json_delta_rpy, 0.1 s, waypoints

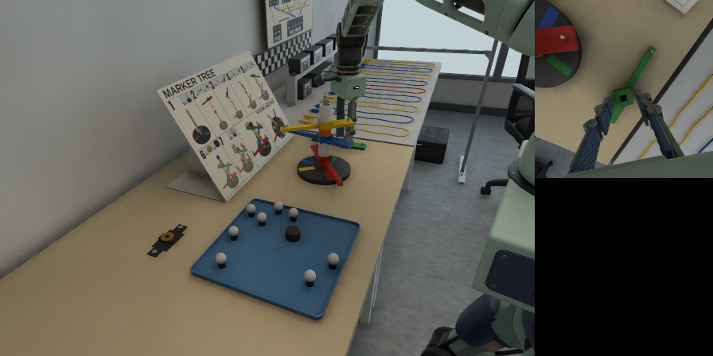R 537 -399 41, 0 0 -100, 83 -56 0, 44. Base. Camera 97 516 491, 54 -66 -51, -79 -61 -5

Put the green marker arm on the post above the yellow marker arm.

{"arm": {"position": {"x": -0.7, "y": 0.7, "z": -6.0}}, "base": {"forward": 0.6, "left": -0.3, "turn_left": 0.0}}
